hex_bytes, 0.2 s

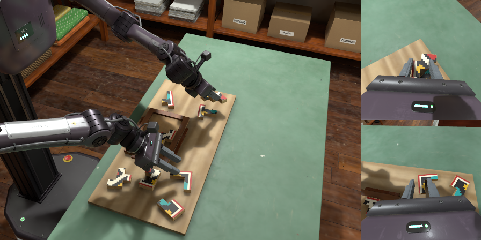R -1 782 618, 77 63 -7, -9 0 -100, 33. L 122 764 922, 56 74 38, 56 0 -83, 43. Base. Camera 1668, 1 70 72, 100 -2 0

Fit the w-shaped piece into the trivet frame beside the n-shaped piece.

800800800800800800B277718377775FA806A45AAA800800800
